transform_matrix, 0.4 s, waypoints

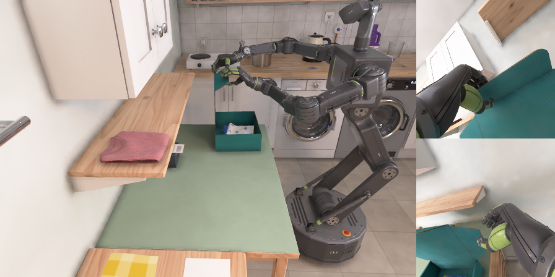R 698 -221 1133, 29 79 -54, 96 -23 18, 32, tips 15 23 124, 21 70 125, 4 70 125, -12 70 121, -28 72 109. L 665 55 1179, 96 3 -28, -28 -1 -96, 31, tips 15 -23 124, 21 -70 126, 5 -69 126, -12 -70 122, -28 -72 109. Base. Camera 668 1381 1625, 6 -86 -51, -100 -5 -3
right matrix: -0.018 0.956 0.292 0.698 0.568 -0.230 0.790 -0.221 0.823 0.180 -0.539 1.133; gripper: 0.032; thumb: 0.015 0.023 0.124; index: 0.021 0.070 0.125; middle: 0.004 0.070 0.125; ring: -0.012 0.070 0.121; little: -0.028 0.072 0.109
left matrix: 0.034 -0.284 0.958 0.665 -0.999 -0.008 0.033 0.055 -0.001 -0.959 -0.284 1.179; gripper: 0.031; thumb: 0.015 -0.023 0.124; index: 0.021 -0.070 0.126; middle: 0.005 -0.069 0.126; ring: -0.012 -0.070 0.122; little: -0.028 -0.072 0.109
base: 0.000 0.000 0.000

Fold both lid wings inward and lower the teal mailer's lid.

right matrix: -0.018 0.956 0.292 0.698 0.567 -0.230 0.791 -0.220 0.823 0.180 -0.538 1.134; little: -0.027 0.072 0.110
left matrix: 0.034 -0.289 0.957 0.663 -0.999 -0.007 0.034 0.055 -0.003 -0.957 -0.289 1.180; middle: 0.004 -0.070 0.125; ring: -0.013 -0.071 0.122; little: -0.027 -0.072 0.109
